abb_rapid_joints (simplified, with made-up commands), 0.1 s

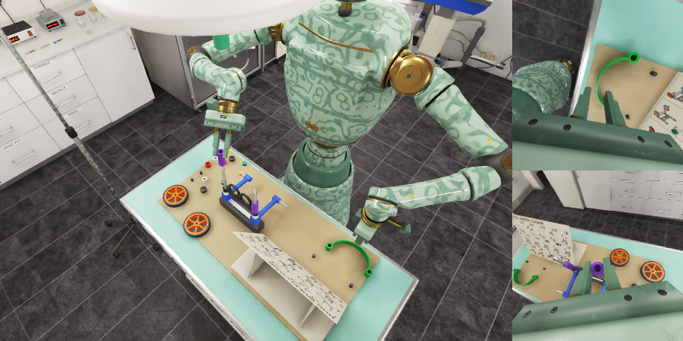R joints 72 39 -67 123 66 -88 -107, 530 -73 293, 64 36 -68, 50 -86 1, 20. L joints 35 73 -53 119 90 -90 -16, 361 364 85, 1 -1 -100, 100 7 0, 25. Torso joints 300. Base. Camera 878 424 958, -44 -44 -78, -69 73 -2
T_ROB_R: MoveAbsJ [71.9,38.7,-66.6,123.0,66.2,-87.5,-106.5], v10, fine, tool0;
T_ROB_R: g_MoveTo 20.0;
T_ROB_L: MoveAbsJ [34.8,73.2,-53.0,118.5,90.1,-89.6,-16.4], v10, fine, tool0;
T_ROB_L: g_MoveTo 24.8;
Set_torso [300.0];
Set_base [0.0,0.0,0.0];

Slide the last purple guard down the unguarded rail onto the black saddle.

T_ROB_R: MoveAbsJ [71.2,38.7,-66.8,122.9,65.2,-86.9,-106.8], v30, fine, tool0;
T_ROB_R: g_MoveTo 0.3;
